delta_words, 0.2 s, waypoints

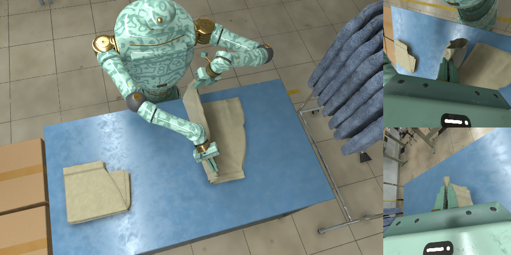R 182 1321 404, 47 64 -61, -88 40 -25, 5. L 91 1192 772, -48 88 -6, 84 47 28, 2. Base. Camera 1497, 5 91 42, 100 -6 0

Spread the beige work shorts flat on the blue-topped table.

R left 16 near 4 tipaway 0 open 2 L left 15 near 5 tipaway 0 close 2 B500515499
